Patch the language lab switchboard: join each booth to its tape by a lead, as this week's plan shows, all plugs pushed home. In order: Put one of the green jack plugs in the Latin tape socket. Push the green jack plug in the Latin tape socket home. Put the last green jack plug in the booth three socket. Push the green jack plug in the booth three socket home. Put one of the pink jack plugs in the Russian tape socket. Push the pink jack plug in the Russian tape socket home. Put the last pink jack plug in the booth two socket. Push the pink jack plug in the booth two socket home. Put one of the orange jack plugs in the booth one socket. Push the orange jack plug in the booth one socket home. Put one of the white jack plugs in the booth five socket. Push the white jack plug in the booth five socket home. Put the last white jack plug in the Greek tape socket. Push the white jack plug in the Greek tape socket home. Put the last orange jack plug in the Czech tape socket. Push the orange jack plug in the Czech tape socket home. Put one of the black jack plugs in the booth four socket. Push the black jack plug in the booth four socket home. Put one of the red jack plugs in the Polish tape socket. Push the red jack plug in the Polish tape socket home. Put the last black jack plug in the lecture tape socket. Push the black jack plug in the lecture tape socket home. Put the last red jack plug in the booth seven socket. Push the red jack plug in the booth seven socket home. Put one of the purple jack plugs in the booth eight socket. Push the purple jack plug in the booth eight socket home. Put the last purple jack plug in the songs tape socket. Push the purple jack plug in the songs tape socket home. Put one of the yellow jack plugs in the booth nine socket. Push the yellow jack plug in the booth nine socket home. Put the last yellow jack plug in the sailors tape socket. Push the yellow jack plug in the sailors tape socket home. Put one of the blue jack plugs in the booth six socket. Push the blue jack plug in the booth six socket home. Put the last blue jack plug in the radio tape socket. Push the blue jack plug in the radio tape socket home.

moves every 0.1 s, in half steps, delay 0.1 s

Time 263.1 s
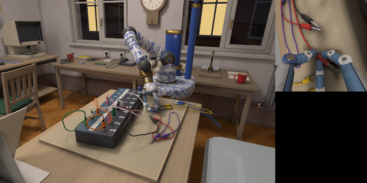C521 R527613472522583448467556576015t500479647i510503646m485504646e489520571

Ri490498496m507500498
Ri495500498m504501499
Ri500501500m500501500
Rt500499500i501501500m499501500
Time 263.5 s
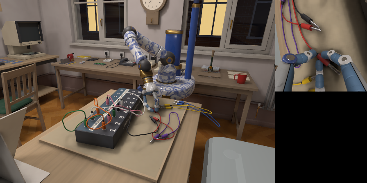C521 R527613472522583448467556576015t500479647i510503646m485503646e489520571

R501502497t500498500i501502500m498502500
R501498497t500497500i502502500m498502500
R502494499t500497500m497503501
R500484500t500499500i502502500
